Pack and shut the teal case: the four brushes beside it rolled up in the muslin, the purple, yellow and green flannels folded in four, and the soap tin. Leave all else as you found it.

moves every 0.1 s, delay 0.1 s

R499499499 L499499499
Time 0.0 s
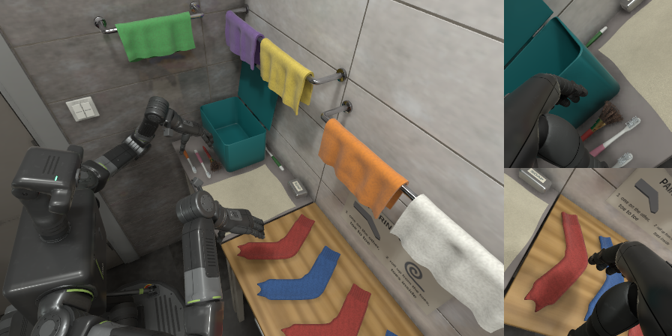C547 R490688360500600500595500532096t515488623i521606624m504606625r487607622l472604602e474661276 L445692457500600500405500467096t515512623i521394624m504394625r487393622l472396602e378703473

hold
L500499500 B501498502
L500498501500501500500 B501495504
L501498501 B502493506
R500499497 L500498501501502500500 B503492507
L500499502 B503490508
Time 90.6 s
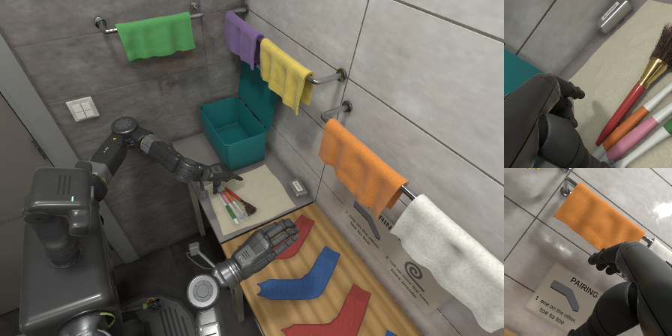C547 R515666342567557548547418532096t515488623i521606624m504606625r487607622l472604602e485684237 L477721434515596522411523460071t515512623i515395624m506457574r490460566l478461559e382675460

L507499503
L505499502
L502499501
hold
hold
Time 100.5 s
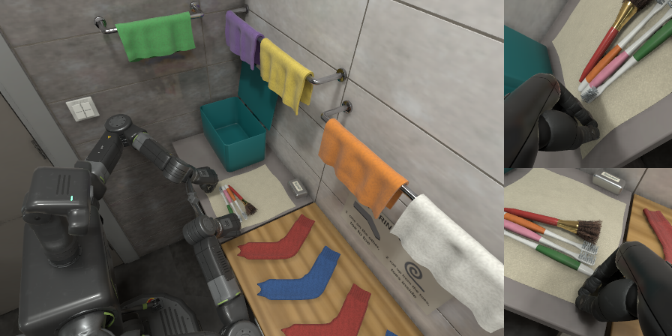C547 R476725388485594531590500544000t515541626i517552626m506543574r490540566l479539560e491706293 L456725430490598518410500456000t514457625i516448626m506457572r490460564l479461557e377672460

Rt500509496i501491497m500500499r500500499l500500499 Lm500500497r500500497l501500498
Rt501519493i502482493m500500497r500500497l501500497 L500499499i504522490m500500497r500500497l501499498
Rt502524490i504476489 Lm500500497r500500497l500500498
Rm500500497r500500497l501501497 L499500499m500500497r500500497l500500498
Rm500500497r500500497l501500497 Lm500500497l500500498
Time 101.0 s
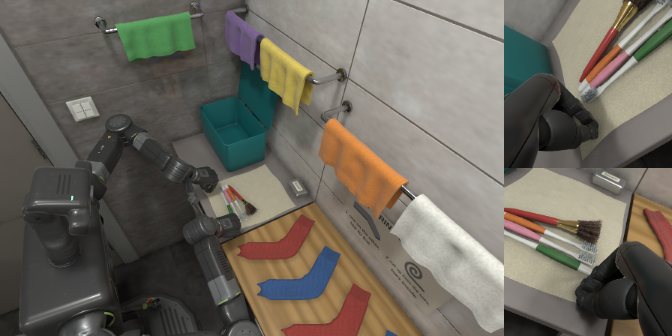C547 R476725388485594531590500544000t514543625i518551626m506543571r490540563l479539557e491706293 L456725430491598519410500456000t513457625i517449626m506456568r490460560l479461554e377672460

Rm500500497r500500497 Lm500500497r500499497l500499498
Rm500500497r500500497l500500498 Lm500500497
Rm500500497r500500497l500500498 Ll500499499
Ri504478490m500500497l500500498 Lm500499498r499499499l500499499
Rm500500497r500501498l500501498
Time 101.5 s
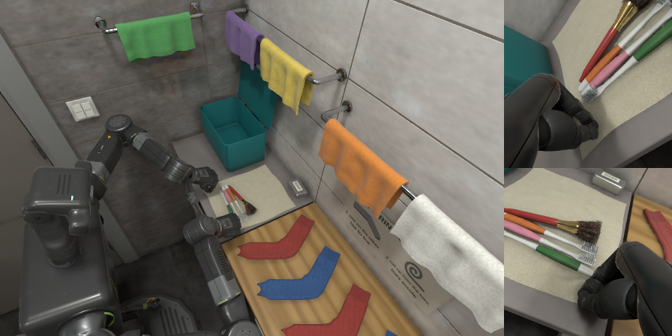C547 R476725388485594531590500544000t513543625i517551626m506544566r490540559l479539553e491706293 L456725431491598519410500456000t513457625i517449626m506456564r490459557l478459552e377672460

Rm500500497r500501498 Lm500499499r500499499l500499499
Rm500501498l500501499 Lr500499499
Rr500501499l500501499 Lr500498499
Rm500501499
Rr499501499l500501499
Rr499501499
Rr499502499
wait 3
R499500498
hold
hold
R500500499
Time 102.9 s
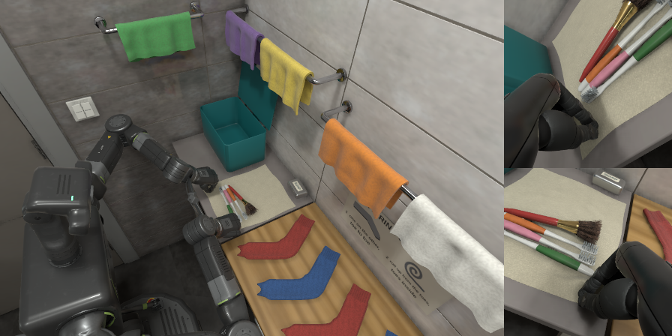C547 R476725388485594531590500544000t512543625i517551625m506545563r490543556l478542551e491706293 L456725431491598519410500456000t513457625i517449626m506455563r490457556l478458551e377672460

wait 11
R500499499 L500498499
R500496499 L500495499
R501493499500500501500 L501492500
R501490499 L501489500
R501489499 L501489499
R501489499 L501489499t503493497i501507498m500500501r500500501l500500501
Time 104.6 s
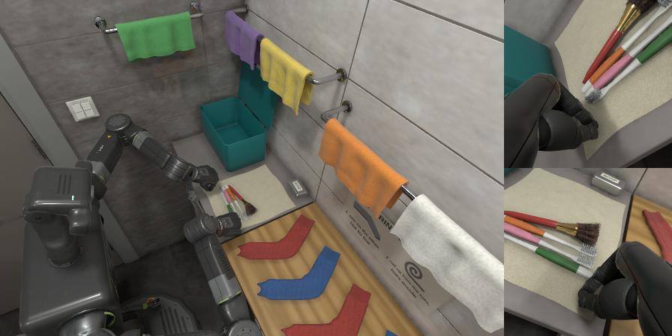C547 R476722388484594530590501544000t512543625i517551625m506545563r490543556l478542551e491705294 L457722431491598519410500456000t513457625i517449626m506455563r490457556l478458551e377671460

R501491499t504508497i502492497l500500501 L501491499t503497498i501504499m500500502r500501502l501501502
R501494499m500500503r500499502l501499502 L501493500t502499498i501501499m500501504r500502504l501502503
Rt504510496i502490496m500499504r500499503l501499503 Lm500501506r500502505l501502504
Rt503511496i501489496m500500499r500500499l500500499 Lt501496498i500502499l500501504
Rt502505498i500495498r500501498 Lt501497499i500498500m500500504r500501503l500500503
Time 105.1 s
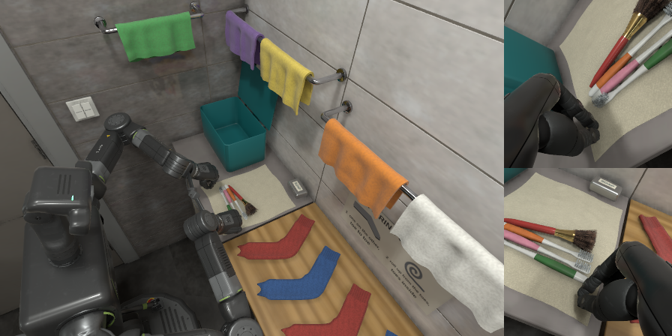C547 R477719388484594530590501544000t513542625i518551626m506544566r490542558l478541553e491703294 L457719431491598519410500456000t514461625i518450625m506456568r490459561l479460555e377670460

Rm500500499r500500499l501500500 Li500498500m500500503r500501503l500500503
Rt502504498i501496498m500499503r500499503l501499502 Lm500500503
Rt502505498i501496499m500499504l501499503 Lr500500502
Rm500500503
Rr500500501
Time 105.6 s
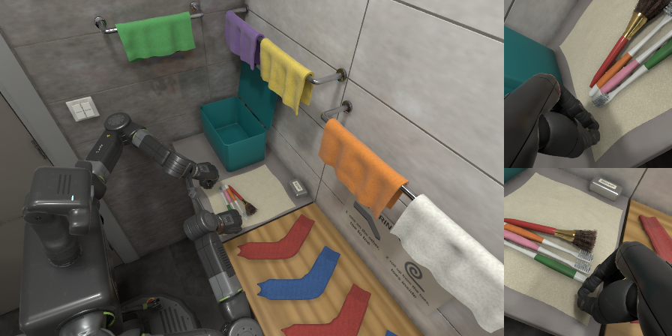C547 R477719388484594530590501544000t514542624i518552626m506544566r490542559l479540553e491703294 L457719431491598519410500456000t514461625i518451625m506456573r490460564l478460558e377671460

Rm500500501r500500501l500500501
hold
Rt501504498
Lt500498499i500495501m500500501
Lt500510502i499481504m499500512r500500503l501501501
Ri500497499 Lt500525502i500461503m498489533r499499526l502503515
Lt501542501i503451499m498461548r496473552l499492538
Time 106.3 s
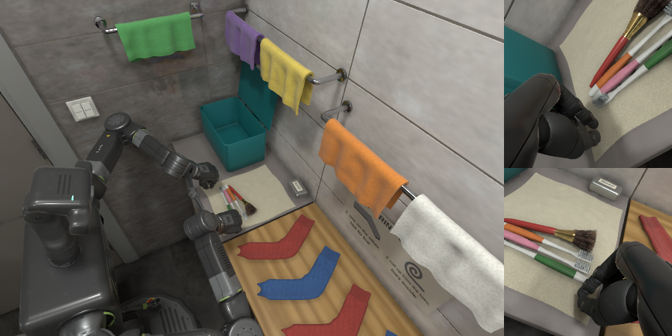C547 R477719388484594530590501544000t513541624i518551626m506544568r490542560l478540555e491703294 L457719431490598519410500456012t514471626i517432629m505456588r490461572l480463562e377671460

Lt501537498m498441538r496447552l495459547
Lt501527496i503482497m500449517r498437528l491434527
Lt500514496i501490497
Lt500507498i501495498r501482498l498473493
Lr501494498l500492496
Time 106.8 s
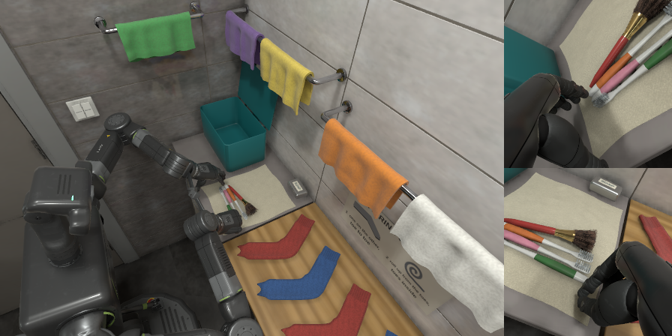C547 R477719388484594530590501544000t513541624i518551626m506544568r490542560l478540555e491703294 L457719431490598519410500456096t515512623i521395624m504395625r487396623l471399604e377671460

Li500499500
Rt501502499i500501500m500500501 Lt500499500
Rt501491502i500513503m500498511r500498504l501499501 Lt500499500
Rt500474504i500535503m498508536r500497526l503494511
Rt501455502i503544500m498536553r497524555l501504539
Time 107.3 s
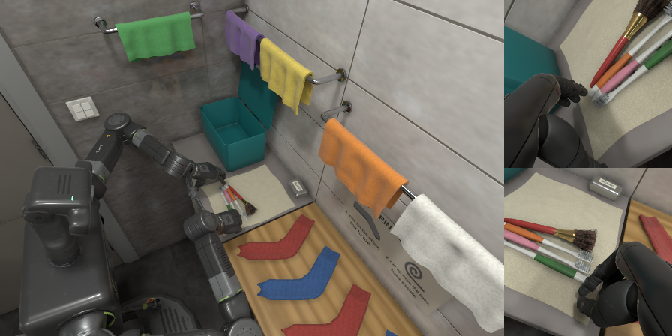C547 R477719388484594530590501544008t514531626i517567629m506542583r490538568l479538558e491703294 L457719431491598519410500456096t515512623i521394624m504394625r488393621l472396602e377671460

Rt501461499i504537496m498557543r497553556l496536552
Rt501470495r498561532l490565535
Ri502512496m500523503l493559508
Rt500493498m500514500r501516499
Ri500506498m500509499r500510499l500510495
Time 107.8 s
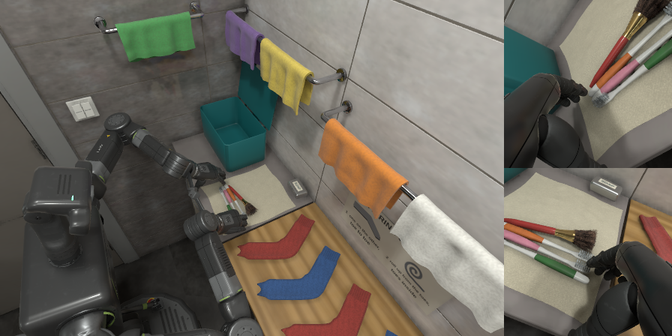C547 R477719388484594530590501544096t515487623i521602625m504600626r488600623l472600605e491703294 L457719431490598519410500456096t515512623i521394624m504394625r488393621l472396602e377671460

Rr500507499l500504497
hold
Rt500501500i500502499m500501500
Rt500502501i500501500m500499500r500499500l499502499 Lt500499501i500502501m500501500r500501500l500501500
R500498499499499499500i500501500 L500498499500501499500
Rt500503501i500499500m500496500r500497500l500501500 L500498500499501499500t500497501i500504501m500503500r500503500l500502501
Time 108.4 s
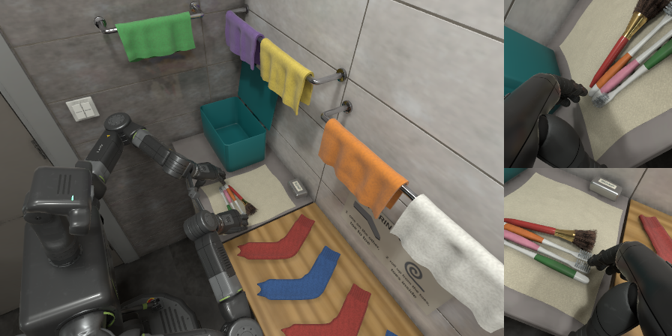C547 R477719388484594530590501544096t515488623i521604625m504606625r488606622l472601604e492703295 L457719431491598519410500456096t515512623i521394624m504395625r488394621l472397603e377671460

R500498498498499498500r500497500 L499498501498501499500r500503500l501503502
R501498498497499498500t500505501i500497500m500496500r500497500l500498501 L499498501498501499500t500495501i500503500m500503500r500504500l500501501
R501498498496499498500t500506501i500502499m500499500r500497500 L500498501498501499500t500495501i500497499m500501500r500503500l500502501
R501498499496499498500t500502500i500506498m500499500r500498500l500499500 L500498501498501499500t500498500i500494498r500501500l500501500
R501498499496499497500t500503500i500503499m500496501r500496500l500499501 L500498501497501499500t500497500i500498499m500505500r500504500l500502501
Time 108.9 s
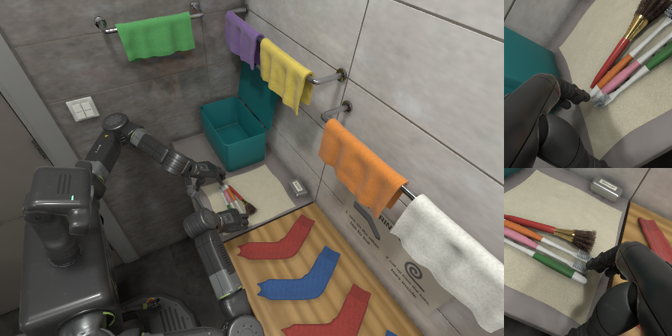C547 R477719388487596525589500546089t515495625i521597627m504601625r488601622l472600604e492701296 L457719432493599516410500457091t515506624i521402627m504398625r488399621l472400604e374671461

R501497499496498497500t500504500i500498499m500494501r500495500l500497502 L499498501497502499500t500495500i500503499r500506500l500503502
R501498498496498498500i500496499m500495500l500496502 L499498501498502499500i500504499m500505500l500504502
R501498498496499498500t500504500i501497499m500496500r500495500l500494503 L499498501498501499500t500495500i500505499m500505500r500506500l500506503
R501498498497499498500t500504500i501498498m500496500r500495500 L500497501498501499500i500501499m500505500l500502501
R501498499497499497500i500506499m500499500r500497500 L500497501498501498500t500496500i500503500m500505500r500505500l500501501
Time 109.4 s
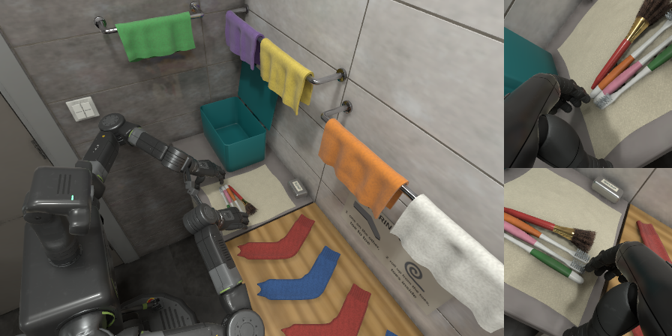C547 R478719387490598518588500548078t515500625i521592626m504595626r488594622l472594608e492698298 L457719433494599511409499460078t515499625i521407626m504405625r488407621l472405607e371672461

R501498499496498497500t500499500i500505500l500499500 L499498501498501498500t500497500i500503500m500505500l501504501
R501497499496498498500t500504500i500497500m500495500r500495500l501495501 L499498501497501499500t500496500i500504500m500505500r499505500
R501497498496499498500i500490500m500495500l500496501 L499498501497502499500t500496500i500504500m500505500l500503501
R501498498496499498500t500504500i500491500m500495500r500495500l500495501e501490503 L500498501498502499500t500496500i500504500m500505500r500505500l500505501
R501498498496499498500t500504500i500493500m500495500r500495500 L500498501498501499500t500496500i500504500m500504500
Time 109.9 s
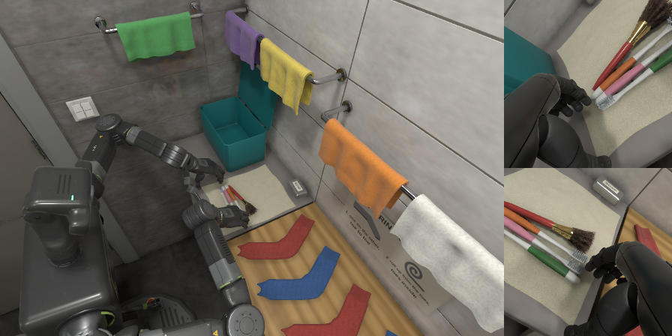C547 R479718387494599511586500550069t515505625i521589626m504589626r488588622l472589609e493694300 L457718434497600507407500462066t515494624i521412626m505413625r487413621l472409608e367673461

R501498499497499498500m500495500r500495500l500495500 L500498501498501499500t500496500i500504500m499505500r500505500l500506501
R501498498497499497500t500504500m500495500r500495500 L499498501497501499500t500496500i500504500l500504500
R501498498496498497500t500504500i500498500m500495500r500495500l500495500 L499498501498502499500t500496500i500504500m500505500r500505500l500505500
R501498498496498498500i500498500m500495500r500496500e501490504 L499498501498501498500t500496500i500505500m500504500
R501499499497499498500t500504500i500497500m500495500r500495500l500496500 L499499501498501498500t500496500i500505500m500505500r500504500l500504500
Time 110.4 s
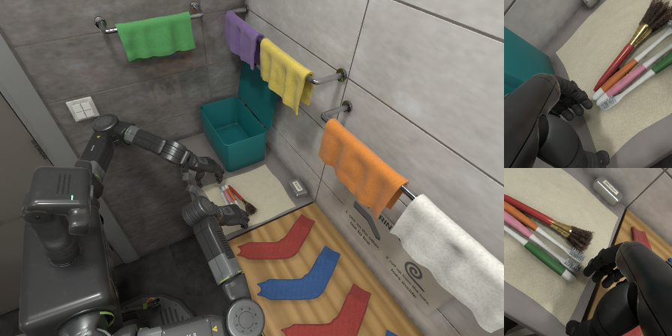C547 R480718386498600504585500553058t515510625i521583626m504582626r488581622l472582609e493690302 L458718435499600503407500464054t515488624i521418626m504420625r487420621l473418609e364673461

R501500499497499498500t500504500i500497500m500495500e501488502 L500501501498501499500t500496500i500505500
R500502499497499498500t500504500i500496500e501488501 L500502500498501500500t500499500i500501500m500501500
R500505498t500504500i500495500e501491499 L499505499t500493499i500504499m500502499
R500509498i500498499m500499499e501496498 L499508499t500498500i500501500m500501500
R500510499t500500499i500498500 L500510499m500499500l500499500
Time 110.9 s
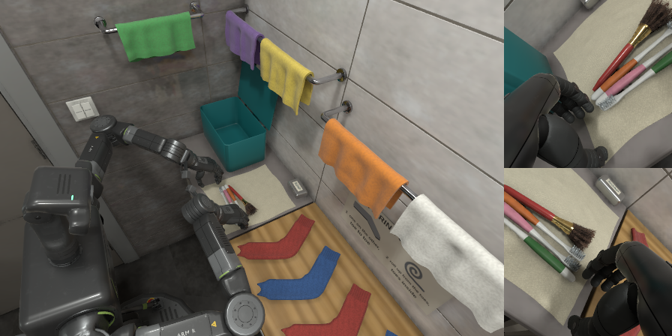C547 R481719386500600500584500554046t515516625i521578626m504576626r488577622l472579609e493686302 L457720435500600500406500465042t515482624i521424625m504424625r487423621l472421609e363674461

R500510499t500501500i500499500 L500510499m500499500l500499500
R500508499t500501500i500499500 L500508499l500500499
R500505498 L499505499l500501500
R499502499m500501501 L499502499
hold
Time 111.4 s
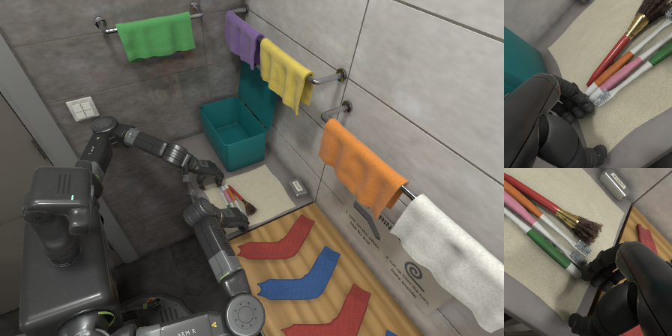C547 R481724386500600500584500554044t515517624i521576626m504576625r488577622l472579609e493687301 L458724435500600500406500465044t515482624i521424626m504424625r487423621l472421609e363676461

hold
hold
hold
hold
L500499499
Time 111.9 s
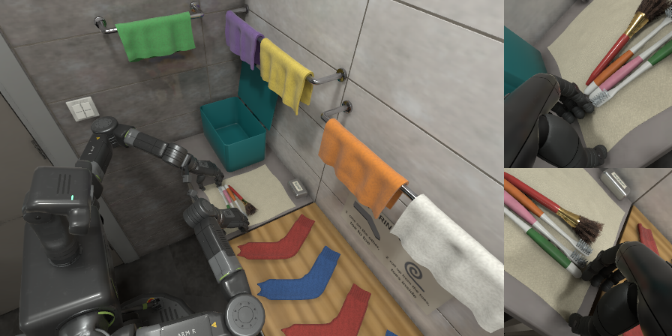C547 R481724386500600500584500554044t515517624i521576626m504577626r488577622l472579609e493687302 L458724436500600500406500465044t515482624i521424626m504424625r487423621l472422609e363676461

R500500498 L500500499
R500502498 L500502499
R500503499 L500502498
R499502499 L499502498
R499502499
L499502499
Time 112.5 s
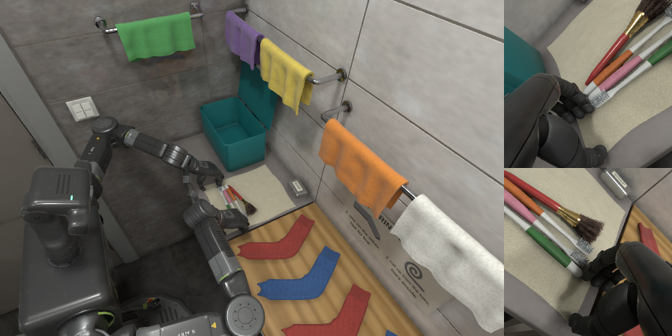C547 R481725386501600500584500554044t515517624i521576625m504577625r488577622l472579609e493688301 L458725436500600500406500465044t515482624i520424626m504424625r487423621l472422609e363676461

R500503499 Li501500500
Rm499500500
hold
hold
Rt500504500i500497500m500497500r500496500l500496500 Lt500497500i500503500m500503501r500503500l500503500
R499502499t500509500i500491500m500491500r500491500l500490500 Lt500491500i500509500m500508501r500509500l500509500
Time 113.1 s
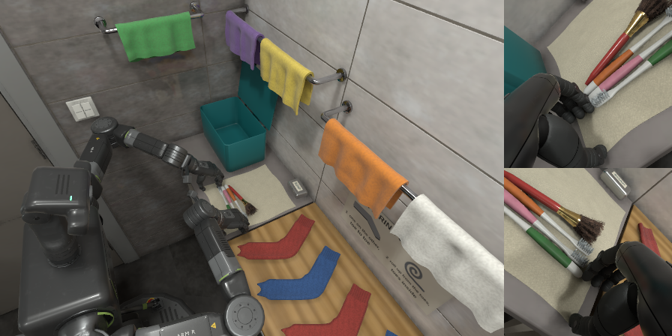C547 R481725386500600500584500554044t515517624i521576625m504576625r488576622l472578609e493688301 L458725436500600500406500465043t515482624i521424625m504424625r487423621l472422609e363676461

Rt500503500i500497500m500497500r500495500l500495500 Lm500508500l500507500
Rt501510498i500496499m500498499r500496500l500496500 Lt501491498i500504499m500502499
R500502498t502517496i500492498m500497499r500496500l500496500 Lt501484496i500508498m500504499r500505500l500504500
R500501498t502521495i500489498m500494499 L499501499t502480494i500510497m500505498r500505500l500505500
Lt501485496m500505499
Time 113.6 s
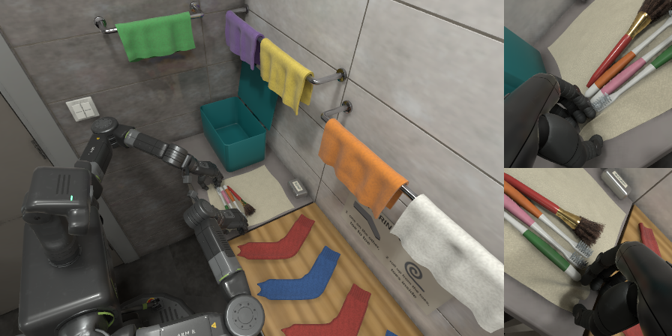C547 R481725386500600500584500554015t516536621i520564624m504568624r488567622l472568609e493688301 L458725436500600500406500465013t516463621i521437624m504433624r487434621l472432609e363676461

R499500498t501508498i500494499m500496500r500497500l501497500 Lt501492498i500506499m500503500r500503500l500503500
Rt500505499i500495499m500496500r500496500l501496500 Lt500497500i500503500m500503500r500502500l500503500
Rm500496500r500496500 Lt500497500i500503500m500503500r500503500
Ri500497500m500496500r500496500l500496500 Lt500499500r500503500l500503500
Rt500499501i500499500m500498500r500497500 Lt499502501i500501500r500503500l500503500
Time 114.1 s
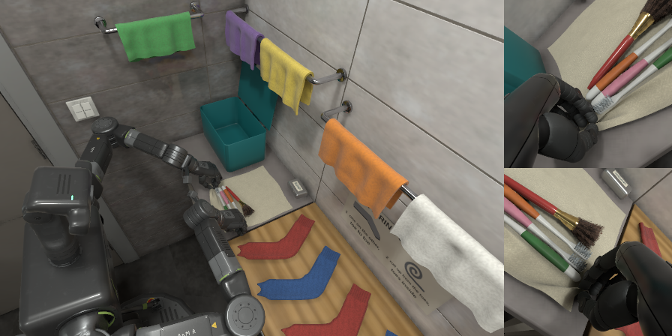C547 R481725386500600500584500554001t517544620i521558623m504562624r488562622l473563609e493688301 L458725436500600500406500465001t517456620i521442623m504438623r487439621l472437609e363676461

Rt499496502i500500501r500497500l500497500 Lt499505502i500500501m500500501r500503500
Rt499494503i500501501m500500501r500497500l500498500 Lt499507503i500498501l501502500
Rt499493503i500502501l500498500 Lt499507502i500498501m500499501
Rr500498500l500498500 Lt500505502r500501500l500502500
Rt500497501l500498500 Lt500504501i500498501r500501500
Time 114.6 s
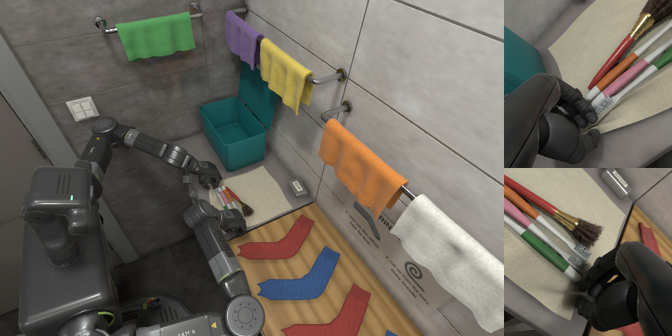C547 R481725386500600500584500554008t515537623i521559624m504561625r488557622l472559609e493688301 L458725436500600500406500465009t515464623i521441624m504438624r487442621l473440609e363676461

Rt500497501i500501501r500499500
Rt500499500 Lt500500501i500499501m500500501
Rt500506498i500497499m500498499 Lt501493498i500502499m500502500
Rt501513496i500493498m500496499r500499500 Lt501486495i500506498m500504499
Rt501515495i500492498m500495499 Lt502484494i500508498m500505499r500501500l500501500
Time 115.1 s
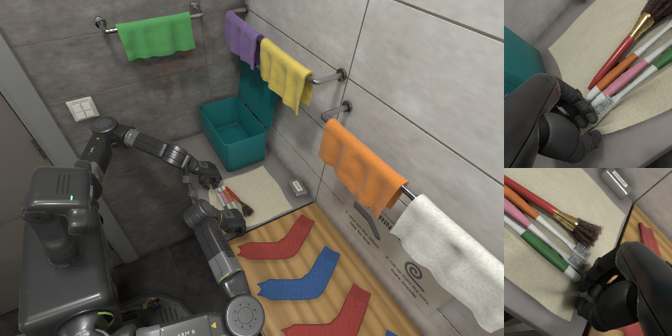C547 R481725386500600500584500554001t516542622i521556624m504559624r488556622l472558609e493688301 L458725436500600500406500465002t516459622i521443624m504440624r487443621l472441609e363676461

Rl500499500 Lt501489496
Rt501510496i500493498m500497499r499498500l500498500 Lr500502500
Rt502510496l500497500 Lt501490496i499507497m500502499r500502500l501501500
Ri499492497m500498499r500498500 Li499508497m500502499r500502500l501502500
hold
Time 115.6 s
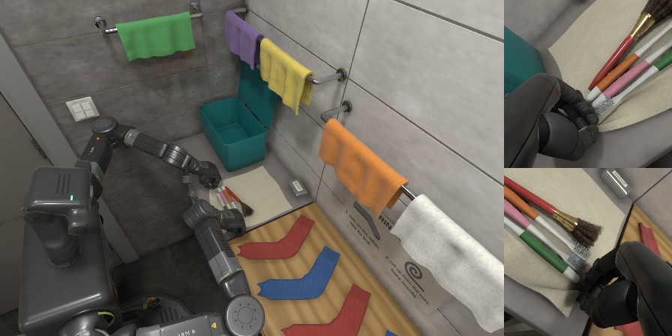C547 R481725386500600500584500554000t515545621i521556624m504554623r487554622l472555609e493688301 L458725436500600500406500465000t516456621i521443624m504444623r487445621l473443609e363676461

Rm500499500r500499500 Lt501490496l500501500
R500499499t502510496 L500499499
R500498499 L500497499m500502500
R499495499m500499500r500499500 L500495499
R499492499i500491497l500499500 L499493498t501490496r500501500
R498491498 L499491498i499509497l500501500
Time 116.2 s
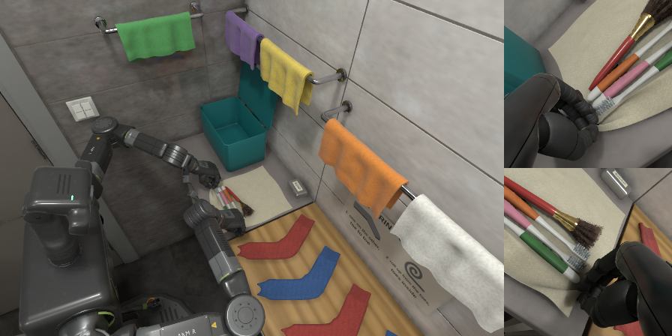C547 R481724386500600500584500554000t515545621i520556624m504554623r487553622l472555609e493687302 L458724436500600500406500465000t516456621i521443624m504445624r487446621l473444609e363676461

R498491498 L499491498t501489496
R499491498m500499500 L499491499
R499491499t502511496 L499492499i500510497m500502499
R499493499 L500492499r500501500l500501500
R499494499m500498500r500499500 L500493499t501489495
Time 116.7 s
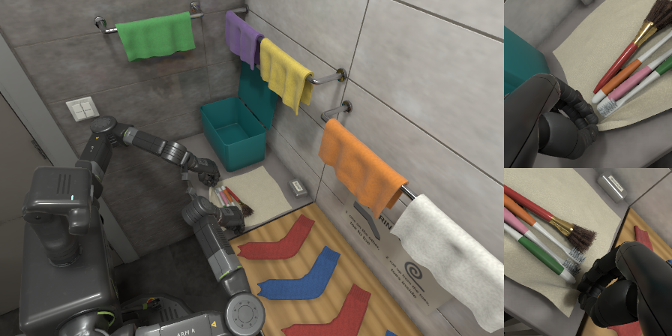C547 R480720386500600500584500554000t515545621i521556625m504553623r487552622l472554609e493685302 L457721435500600500406500465000t516456622i521443625m504445624r487447621l472445609e363675461

Ri499490497l500499500 Li499510496m501502499
R500497499 Lt502488495r500501500
Rt502511495i499489496r500499500
Rt502512495m501498499l500499500
Rr500499500
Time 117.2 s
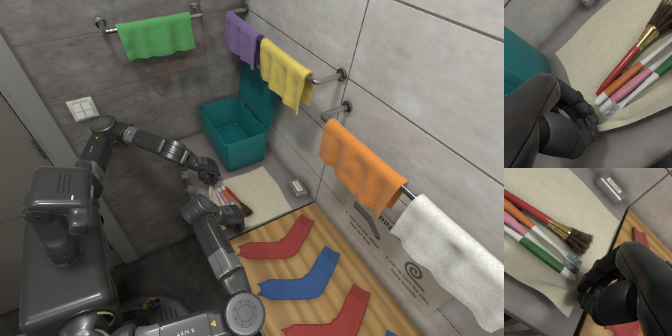C547 R480719386500600500584500554000t515545622i521556625m504552624r487551622l472553609e493684302 L457719436500600500406500465000t515455622i521444625m505445623r487448621l472446609e363674461

R499499498
R499499498501500501500 L500498498501500500500
R501498499502500501500 L501497499502500500500
R504496500504500502500 L503496499504500501500
R507494501506500503500 L505496500506500502500
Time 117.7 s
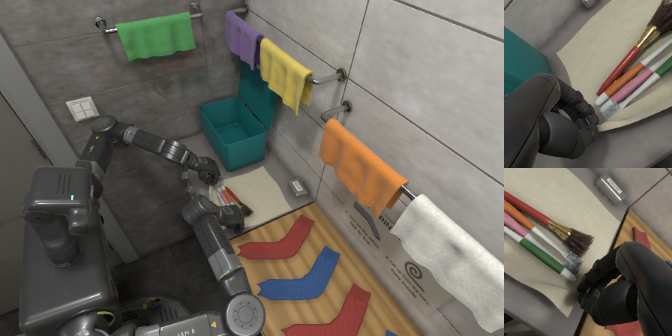C547 R481719386499600502584500554000t515545622i521556625m505552624r487550622l472552609e494685301 L458719436500600502406500465000t515455622i521444625m505445623r487448621l472446609e364674461

R509494501507500505500 L508495500508501503500
R509494501507500505500 L508494501509500503500
R509493501508501505500 L508494500509500503500
R509493502508501505500 L508494501509500503500
R510493501508500505500 L508495501509500504500
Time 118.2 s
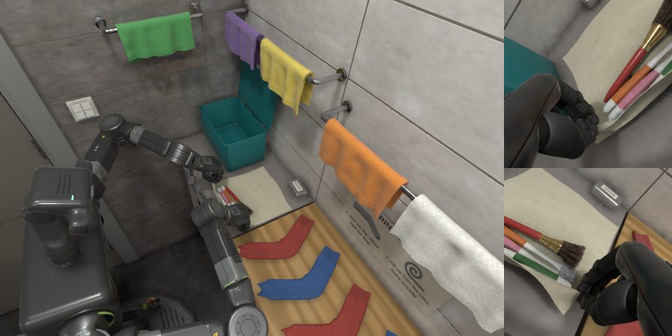C547 R485716388490598515585500553000t515545622i521555625m505552624r487550622l472552609e495687295 L462717437494598517406501466000t515455622i521444625m505445623r487448621l472446609e373672461

R510495501508500505500 L508497501509500504500
R510496501508500505500 L509498500509500503500
R510497502508500505500 L509498500509500503500
R511497502508500505500 L509498501509500503500
R510497501508500505500 L509498501509500503500
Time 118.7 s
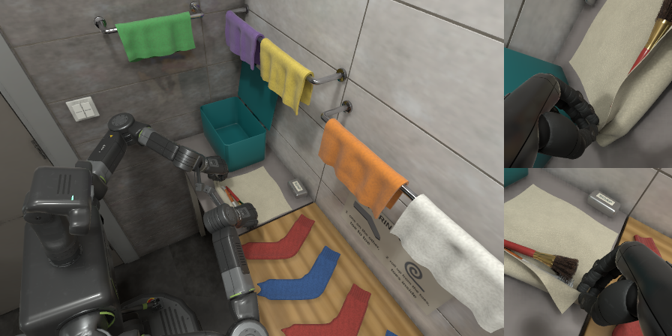C547 R490714390482594528585501553000t515545622i521555625m505552624r487550622l472552609e495691289 L466716439489594531406500466000t515455622i521444625m505445623r487448621l472446609e383670459

R510497501508500504500 L509498501508500503500e518493495
R511498502506500503500 L509498501506500502500
R511498503504500502500 L508498502504500501500
R510498503 L508499503
R509498504 L508500504501500500500
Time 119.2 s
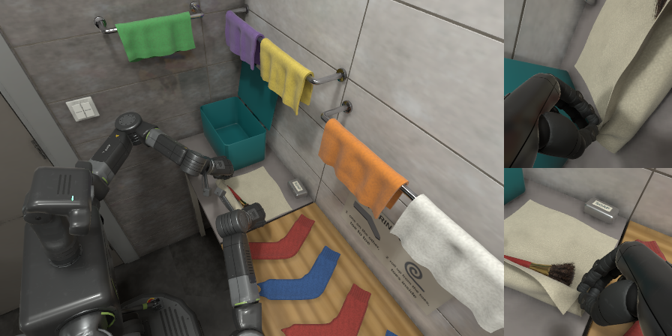C547 R495714392477590536584500554000t515545622i521555625m505552624r487550622l472552609e495694286 L471715440486591540406500465000t515455622i521444625m505445623r487448621l472446609e389668457

R509498504 L509500504
R509498504 L508500503
R507498503 L506499502
R505497502 L504499501
L502499500
